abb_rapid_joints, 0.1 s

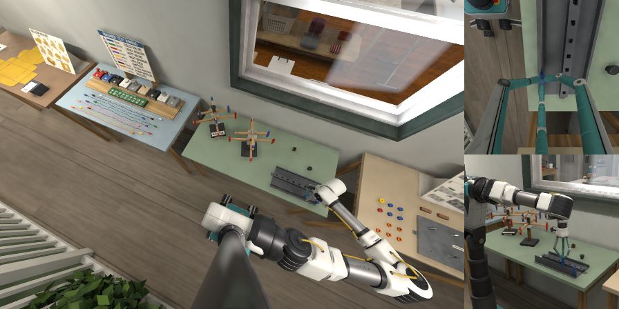R joints 56 86 -85 132 67 -70 81, 363 -397 112, 0 0 -100, 86 -51 0, 8, tips 0 -8 199, 11 7 199, -9 6 199. Torso joints 423. Base. Camera 35 12 1180, 35 15 -92, 39 -92 -1
MoveAbsJ [55.7,85.7,-84.7,132.0,66.9,-70.4,81.1], vmax, fine, tool0;
g_MoveTo 7.9;
Set_thumb [0.0,-7.5,199.5];
Set_index [10.8,6.8,199.4];
Set_middle [-9.2,5.7,198.9];
Set_torso [423.5];
Set_base [0.0,0.0,0.0];

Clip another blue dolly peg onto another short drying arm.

MoveAbsJ [59.3,86.1,-80.8,135.7,72.1,-76.4,81.9], vmax, fine, tool0;
g_MoveTo 0.0;
Set_thumb [0.0,1.3,196.5];
Set_index [0.8,-0.2,195.4];
Set_middle [-0.2,0.7,195.0];
